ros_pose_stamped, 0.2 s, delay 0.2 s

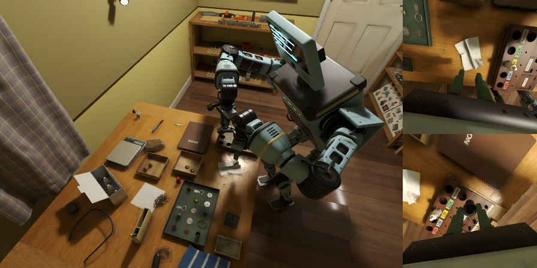R 499 -53 103, 1 -1 -100, 22 -97 1, 29. L 513 160 120, 0 0 -100, -63 -78 0, 26. Base. Camera 806 665 843, -17 -67 -72, -97 25 0
right_pose: {position: {x: 0.4987, y: -0.0530, z: 0.1033}, orientation: {x: 0.994, y: 0.113, z: 0.005, w: 0.005}}
right_gripper: {position: 0.0291}
left_pose: {position: {x: 0.5126, y: 0.1597, z: 0.1198}, orientation: {x: -0.943, y: 0.333, z: -0.003, w: 0.000}}
left_gripper: {position: 0.0263}
base: {forward: 0.0000, left: 0.0000, turn_left: 0.000}

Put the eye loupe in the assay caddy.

right_pose: {position: {x: 0.5034, y: -0.0330, z: 0.0806}, orientation: {x: 0.993, y: 0.120, z: 0.005, w: 0.004}}
right_gripper: {position: 0.0251}
left_pose: {position: {x: 0.5610, y: 0.2650, z: 0.1195}, orientation: {x: -0.999, y: 0.034, z: -0.001, w: 0.001}}
base: {forward: -0.0001, left: -0.0001, turn_left: 0.000}
